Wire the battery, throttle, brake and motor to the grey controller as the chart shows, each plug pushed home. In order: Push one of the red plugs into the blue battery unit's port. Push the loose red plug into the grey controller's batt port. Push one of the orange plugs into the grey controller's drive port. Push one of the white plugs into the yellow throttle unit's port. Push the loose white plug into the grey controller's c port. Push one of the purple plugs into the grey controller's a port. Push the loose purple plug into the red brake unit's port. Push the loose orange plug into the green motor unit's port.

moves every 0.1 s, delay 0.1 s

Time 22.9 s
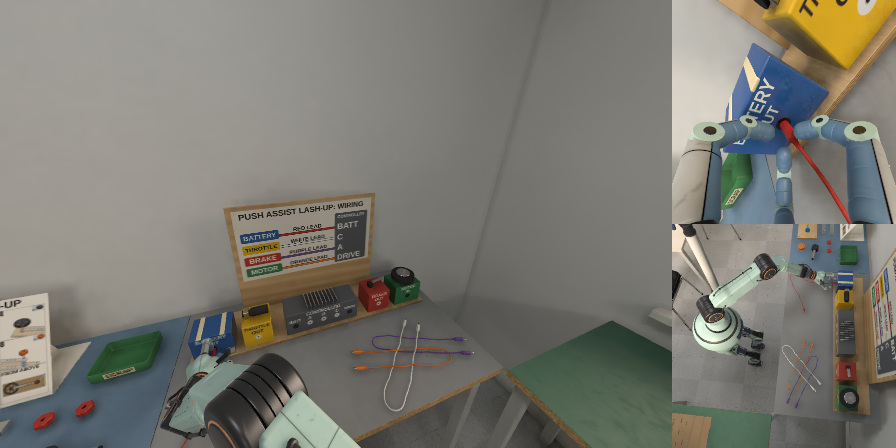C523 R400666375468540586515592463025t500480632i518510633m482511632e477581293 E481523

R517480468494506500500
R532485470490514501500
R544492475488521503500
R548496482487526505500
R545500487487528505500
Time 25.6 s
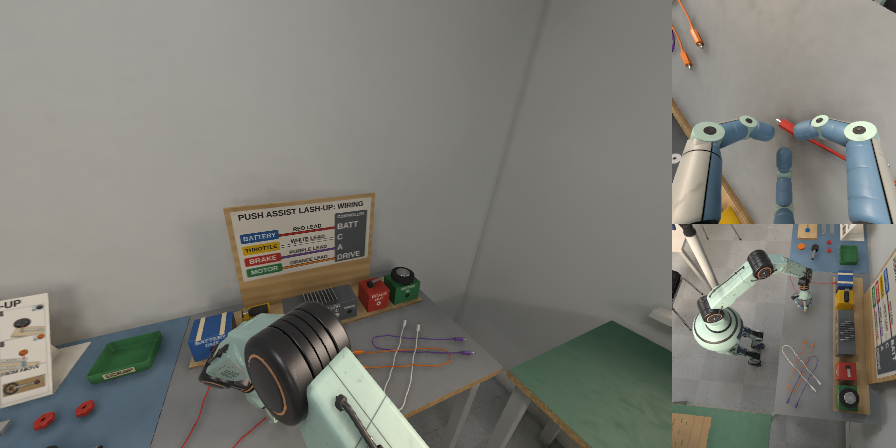C523 R466675350545586525425552459025t500480632i518510633m482511632e490563298 E481523

R501505500500493500500
R502505500500492500500
R501504501500492500500
R501504500500494500500
R501505500500497500500
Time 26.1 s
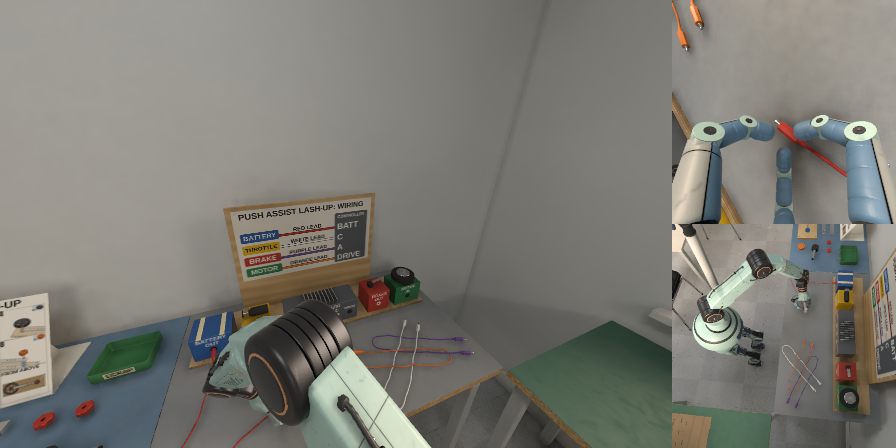C523 R467678350542586531431552449025t500480632i518510633m482511632e490561298 E481523

R500506500
R500505500
R500504500
R500503500
R500503500
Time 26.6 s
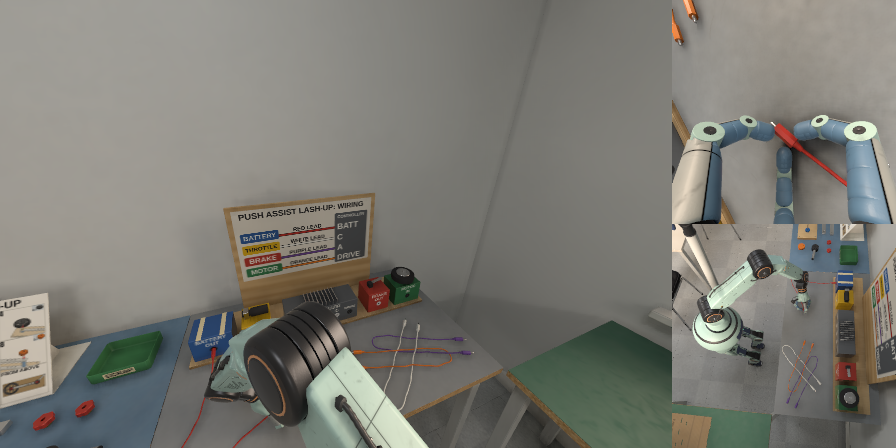C523 R467680350541586531432552448025t500480632i518510633m482511632e490562298 E481523

R500503500
R500500500
Ri499502501
hold
Ri500501500
Ri500501500
hold
Rt500505500i496498500m504498500
hold
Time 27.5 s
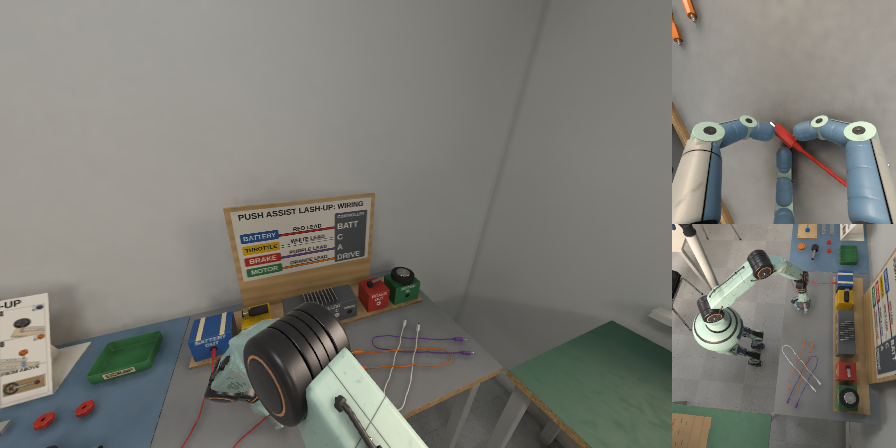C523 R467680350541586531432552448024t500480632i518510632m482510632e490563298 E481523

R501500500500499500500i496498500m504497500
Rt500504500i496498500m504497500
R500500500t500498500i496498500m504497500
Ri496497500m504498500
R500501500t500501499i498499498m502499498
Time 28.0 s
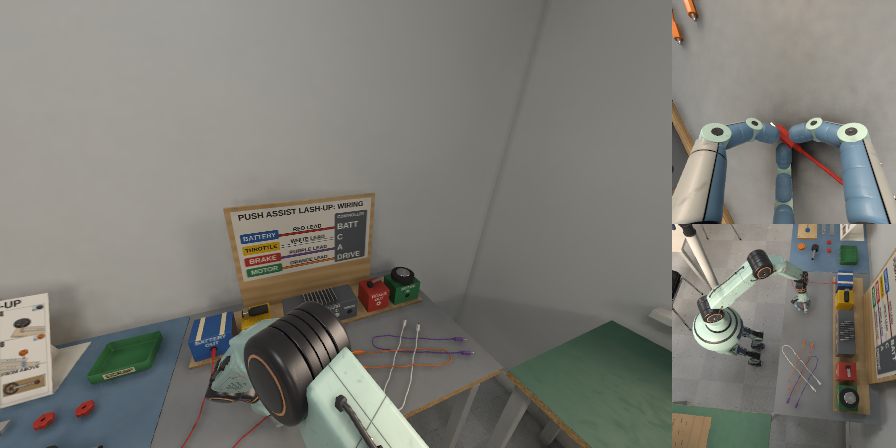C523 R467680350541586532433552447013t500486632i513507633m487507633e490562298 E481523

Rt500505498i495498496m505498496
hold
hold
R500497500500500501500i493498495m507497495
R500492500501500501500t500503499i491497494m509496494
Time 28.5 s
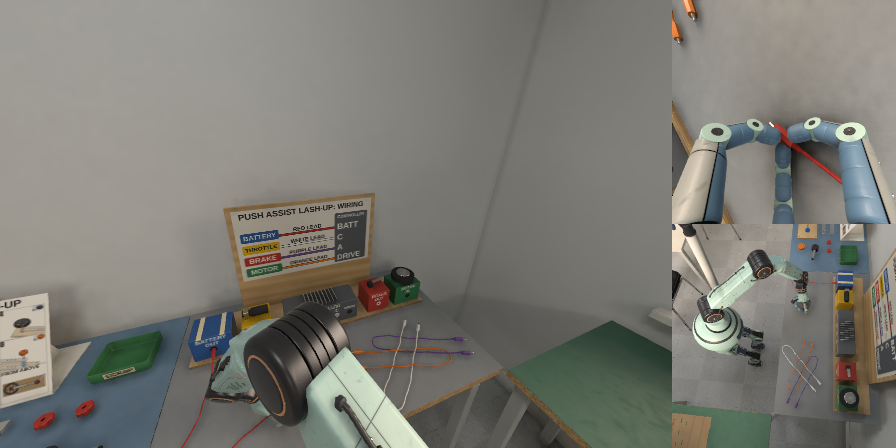C523 R467680350541586532433552447011t500487631i512506633m487506633e490562298 E481523

R500485500501500501500i491496493m510496493
R500479501502499501500t500503499i490496493
R501474503504492500500m511497492
R502471506507484497500i489497493
R503475514510479494500t500501500
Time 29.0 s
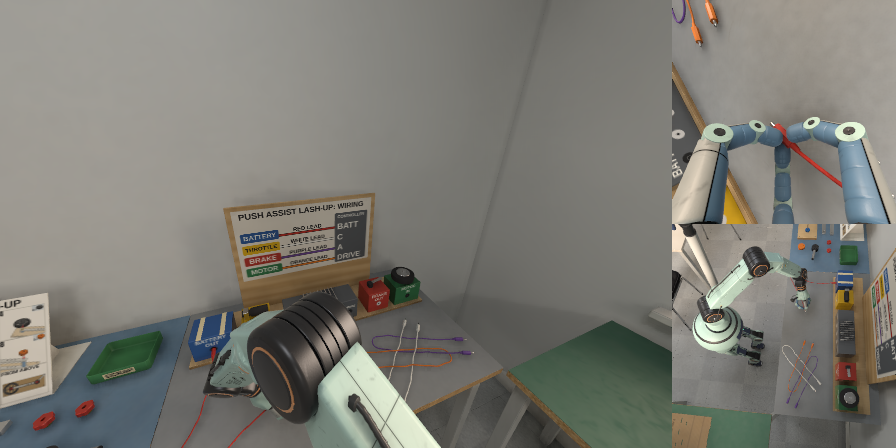C523 R467671351538585537435553446009t500490630i512505632m488505632e493555295 E481523

R504482522511476492500i489498493
R504489527510474490500
R505494528509474489500i488498493m511497492
R506497528509474489500i488499493
R506498528508474490500m512497492
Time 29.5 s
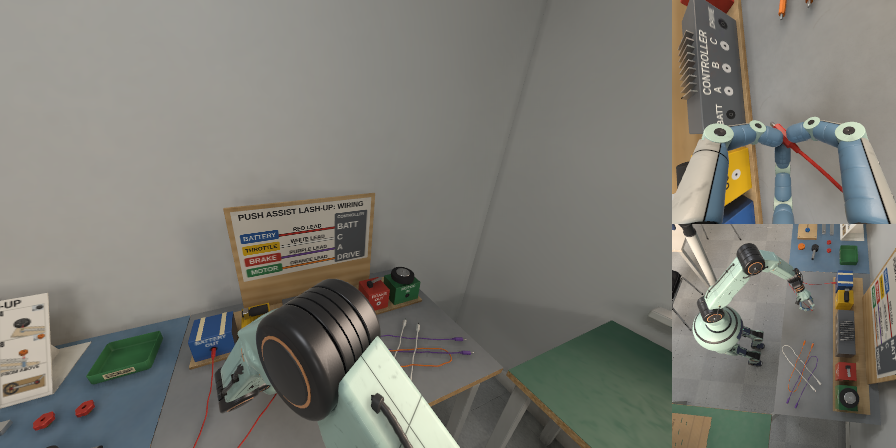C523 R468662362527572563467569435008t500490629i512505632m488505632e498549293 E481523

R506500530507474490500
R506502533507473489500m511498492
R504504535506474489500
R503507536505475490500t500500501i488499492m512498492
R500512534505479492500
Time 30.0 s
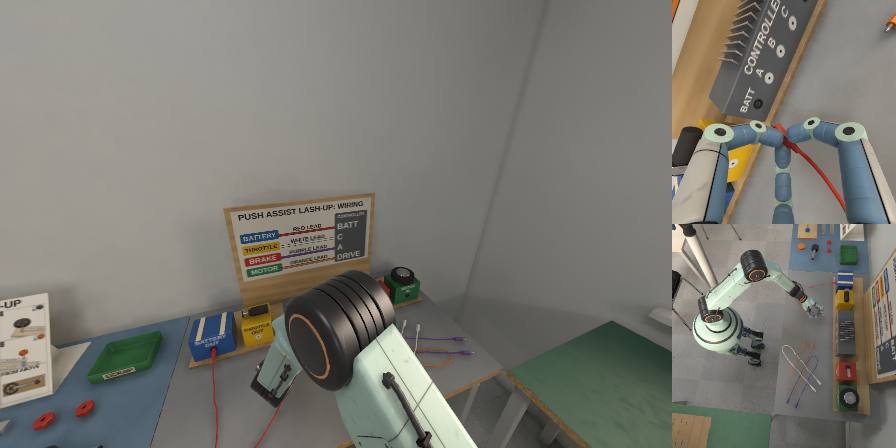C523 R470662381502559581519579442008t500490629i512505632m488505632e503551301 E481523

R497515531505483493500
R496515524503490496500i489499493
R496512517502496499500
R497507509t500499501i488499493
R499503504
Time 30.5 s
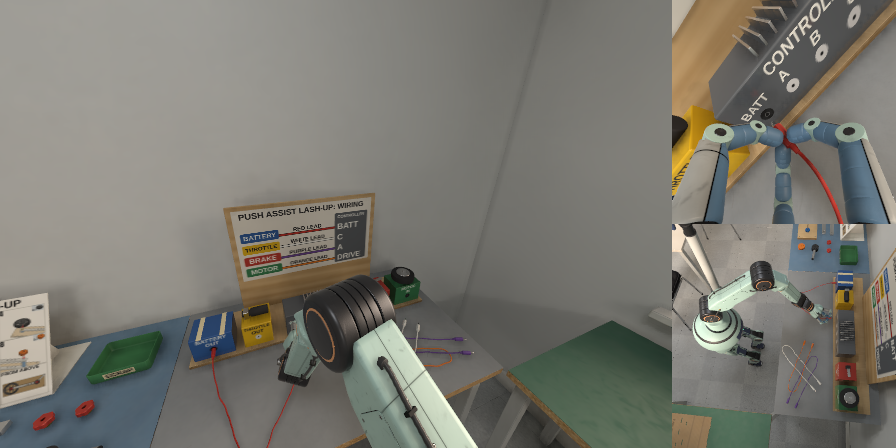C523 R468668395487554583541579455008t500490630i512506632m488506632e505560310 E481523

Rm512498492
hold
hold
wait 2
R499501503i488499492
R497502506
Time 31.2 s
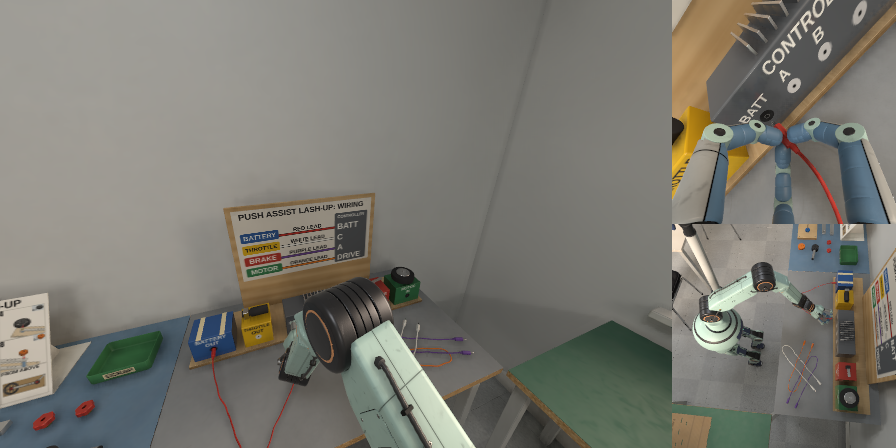C523 R468669396487554583540580455009t500489630i512506632m488506632e505561311 E481523

R496503507m512499492
R496502507
R497501505t500499501
R497501504
R498502503
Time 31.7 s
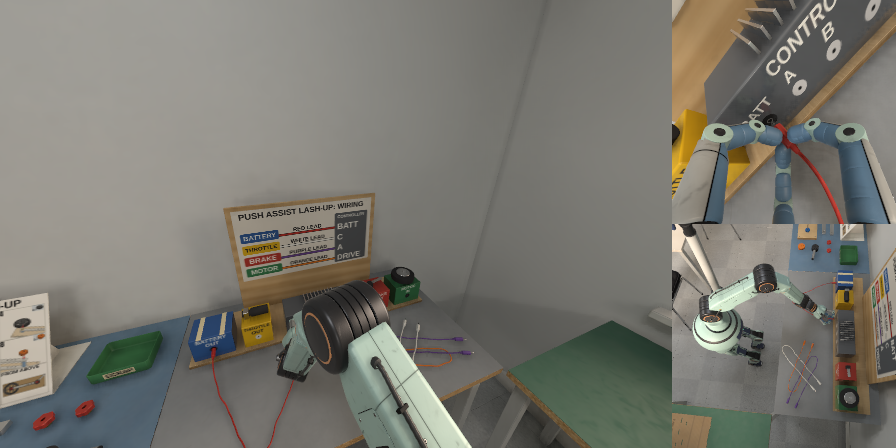C523 R466670399487554583540580455009t500489630i512506632m488506632e505563312 E481523

R498501503m513499492
R499500503
R499500502
hold
hold
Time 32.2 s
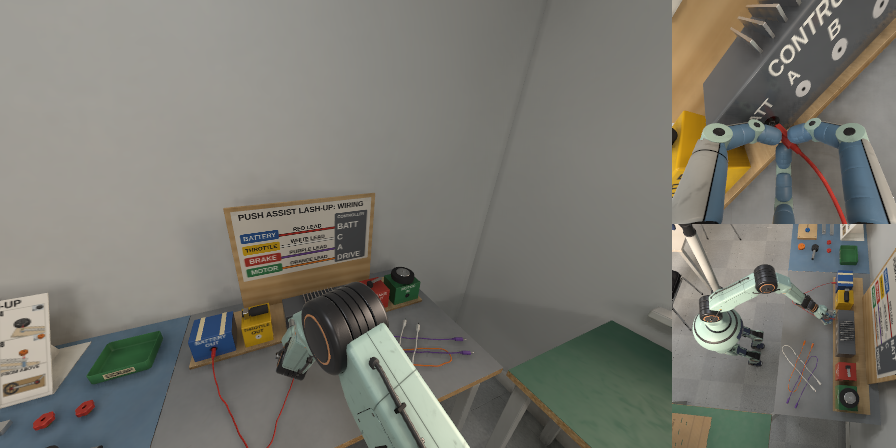C523 R465671401487554583540580455010t500488631i512506632m488507632e504565312 E481523

R500500501
hold
hold
R500498500505498502500
R500497500510497504500
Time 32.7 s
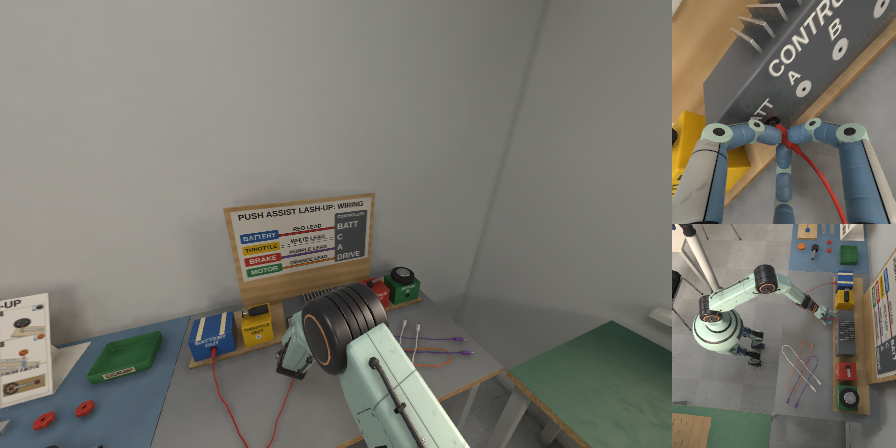C523 R465671401486553584540580456010t500488631i512507632m488507632e504565312 E481523

R499497500511497504500t500504497i491495493m509495493
R499496499511497504500
R500501500497501499500
R501503501
Rt500501500
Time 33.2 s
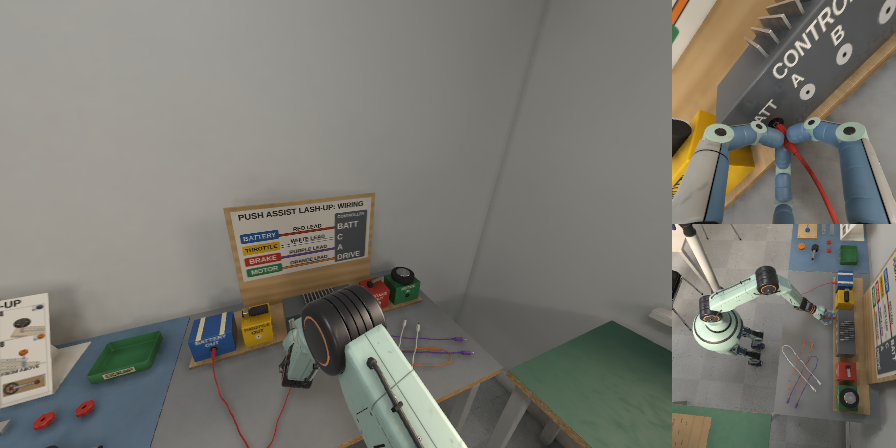C523 R465669401483545587539585464008t500491628i512505631m488506632e504567313 E481523

R500502500500500500500
R500501500
R500500500501499500500
R500499500505498502500
R499499500508497503500
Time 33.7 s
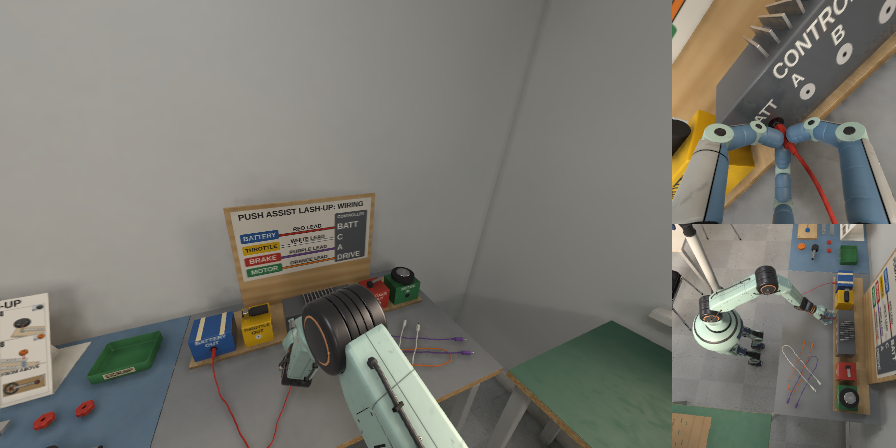C523 R465670401482545588539585464008t500491629i512505631m488506632e504566313 E481523

R499499500
hold
R499499501501500500500
hold
hold
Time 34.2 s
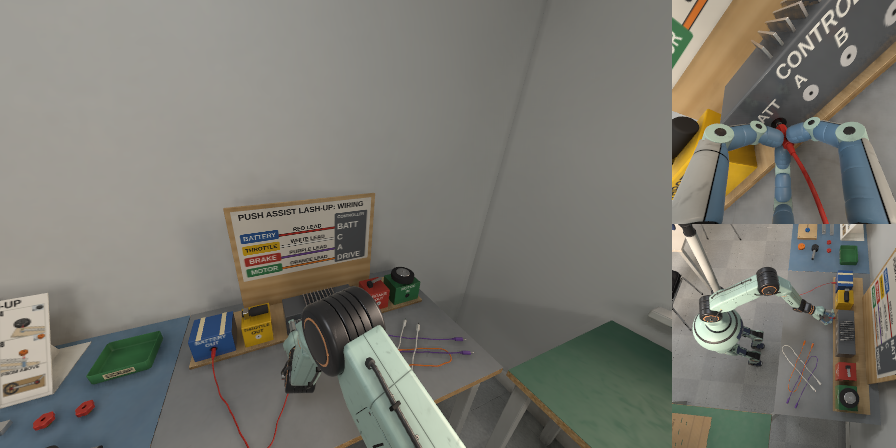C523 R465669401479538590537588472008t500490629i512505631m488505631e504568314 E481523

Ri490497494m510496494
Rt500506496i485494489m515493489
R500500502t500508495i482492486m518492486
R499500503
R498500505
R498500506
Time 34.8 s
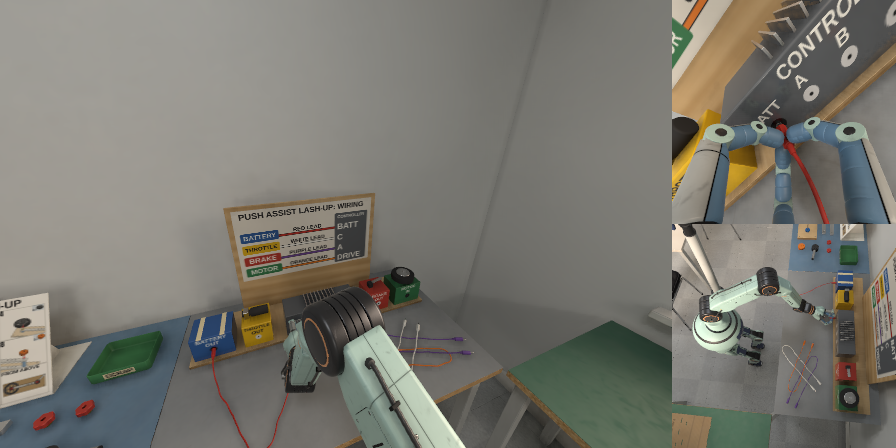C523 R465669401479538590537588472008t500491629i512505631m488506631e504569314 E481523

R498500507
R497500508m518491485
R497500509
R497500509
R497500509
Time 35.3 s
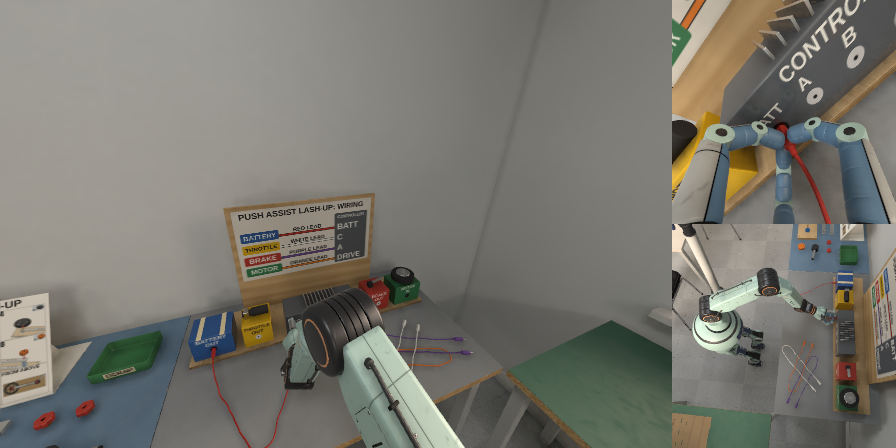C523 R464669403479538590537588472008t500492628i512506631m488507631e504570315 E481523

hold
hold
R500500502
R502500497
R502500497
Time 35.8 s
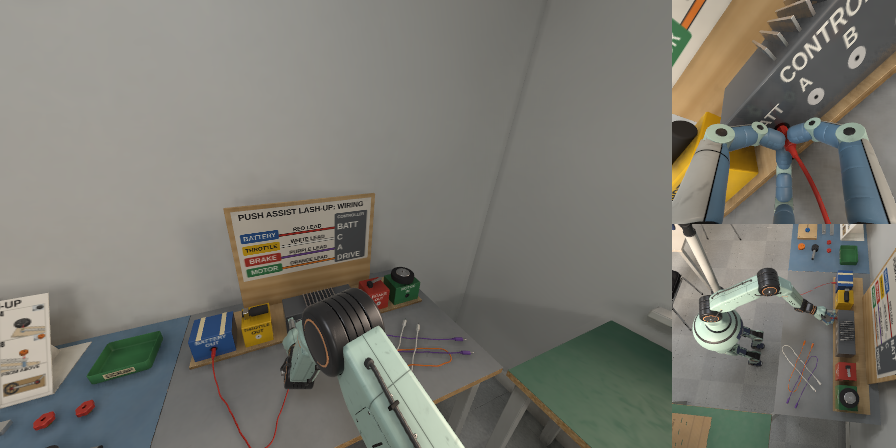C523 R464669403479538590537588472007t500492627i512506632m488507632e504570315 E481523

hold
hold
R500500500
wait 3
Rt500504497i488495491m511494492
Rt500501500i498499499m502499499
Rt500498500i501501500m499501500
Rt500496500i503502500m497502500
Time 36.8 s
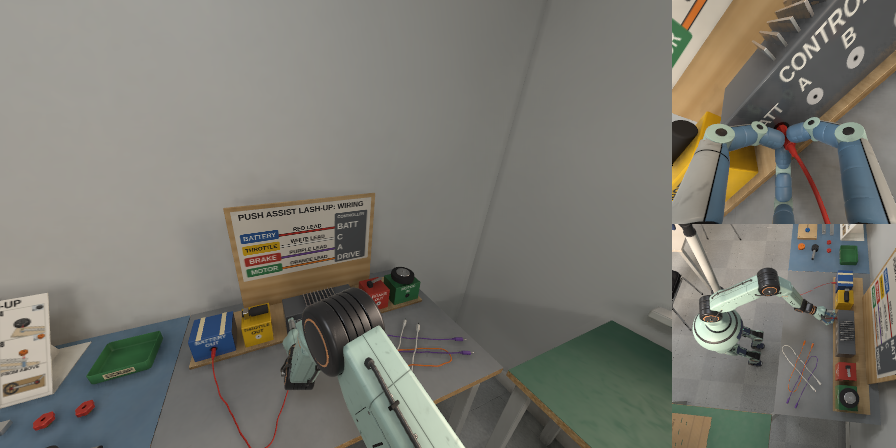C523 R464669403479537590537588472007t500492628i512505633m488506632e504569315 E481523

Rt500492501i506504500m494504500
R500500500t500492503i506505500m494504501
Rt500493503i503503500m497503500
Rt500496503m500501500
hold
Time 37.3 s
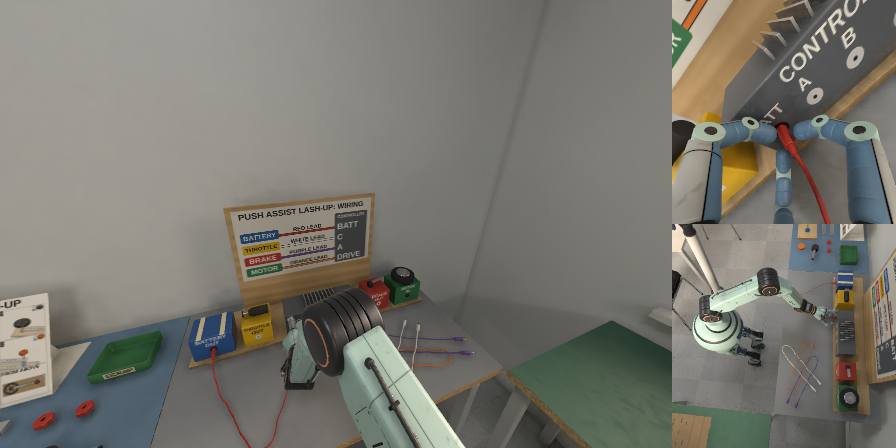C523 R464669403479537590537588472024t500482631i518510633m482510632e504569315 E481523

Rt500499501
R501499498t500499500
R502497495
R503494491499499500500
R505490487498499499500
R507485482498499499500
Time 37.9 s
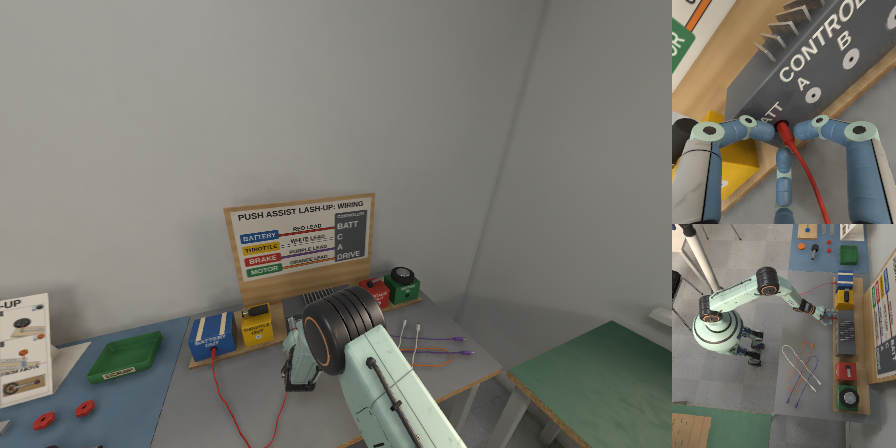C523 R465668401478538590537588472025t500480632i518510633m482510632e504567314 E481523

R509481475498499498500
R516481472495498495500
R529485477489496488500
R539490485485494483500
R541495493482492481500
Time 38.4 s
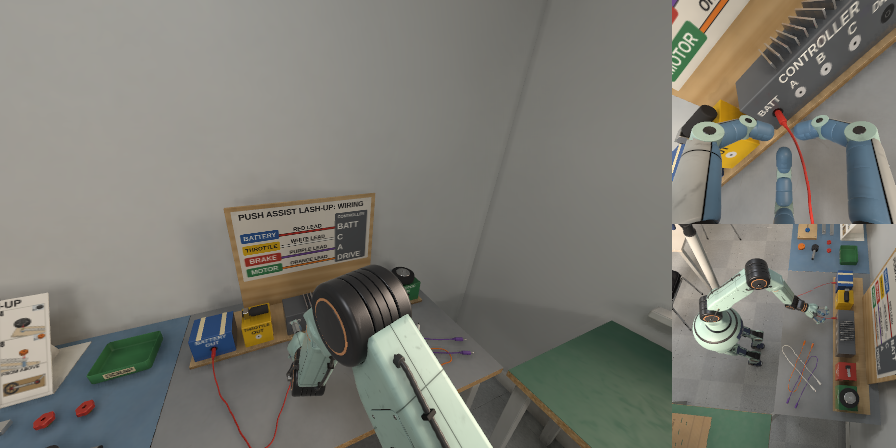C523 R474659388479548585547581466025t500479632i518510633m482510632e511551306 E481523

R540498499480489481500
R538499502480486484500
R534500503481484489500
R527500503485486493500
R518500502491492496500
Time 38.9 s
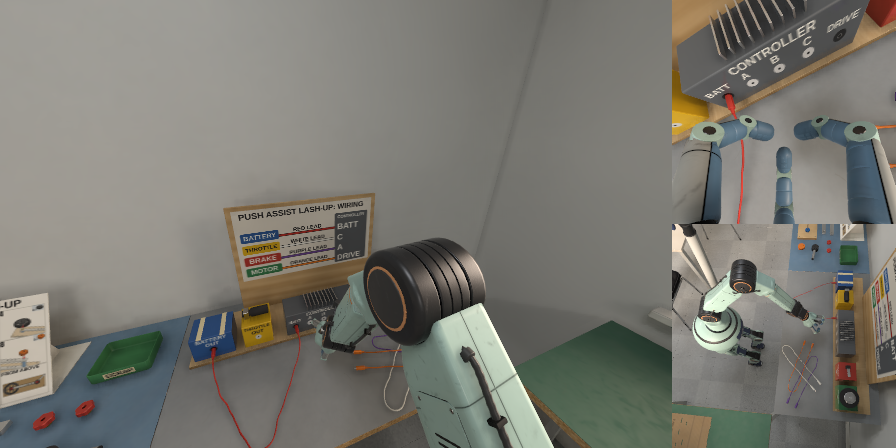C523 R494659386482579559577549458025t500479632i518510633m482510632e527539303 E481523

hold
R502501500
R501501500500500500500
hold
hold
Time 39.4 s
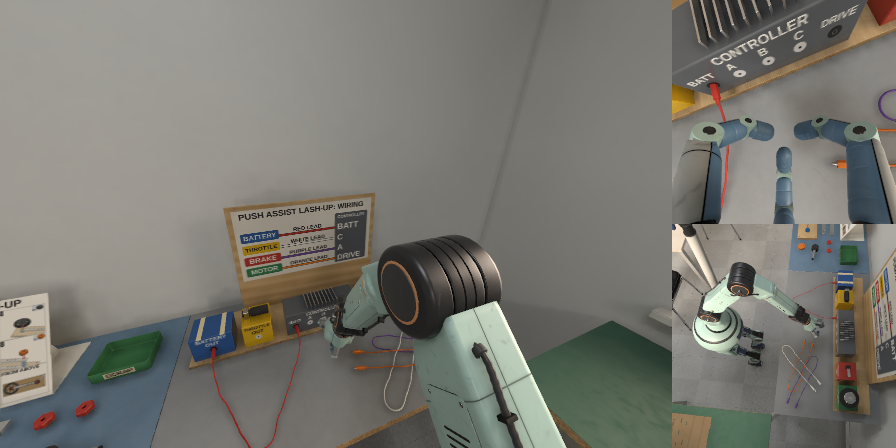C523 R499659386481584551582542460025t500479632i518510633m482510632e530539304 E481523

R509501501497498498500
R518502501494495497500
R523502502492492498500
R526503503490489499500
R528504503489485501500
